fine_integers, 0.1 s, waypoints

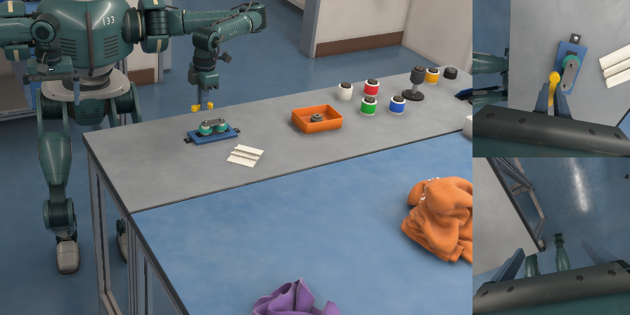R 397 -128 163, 0 0 -100, 0 -100 0, 110. L 361 300 96, 0 0 -100, 98 17 0, 11. Base. Camera 1921 -154 954, -79 29 -54, 30 95 7
39660,-12752,16314,-31411,9,-4,11000,36093,30005,9576,20196,24062,-89,1080,0,0,0

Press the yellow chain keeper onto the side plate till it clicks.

39662,-12750,16326,-31412,9,-2,11000,38607,32095,9176,20099,24130,138,0,-20,-8,2
